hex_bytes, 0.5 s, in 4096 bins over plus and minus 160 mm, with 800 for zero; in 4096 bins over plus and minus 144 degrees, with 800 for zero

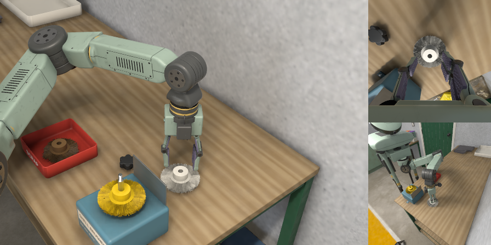R 22 700 776, 0 100 0, 100 0 6, 57. Base. Camera 1610, 3 60 80, 100 -4 0

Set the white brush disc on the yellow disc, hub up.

80B80F92C800800800878800800800
